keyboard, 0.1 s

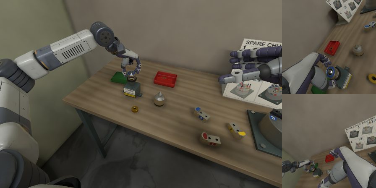R 193 136 236, -72 42 56, 61 -1 79, 96, tips 15 -12 123, 21 106 124, 4 106 125, -13 107 122, -28 104 102. L -48 340 530, 0 100 0, -80 0 -60, 49, tips 15 -14 124, 24 -79 126, 6 -79 125, -10 -40 63, -21 -39 57. Camera 1319, 0 68 74, 100 0 0

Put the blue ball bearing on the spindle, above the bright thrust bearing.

L> r4 x1 little 0 0 2
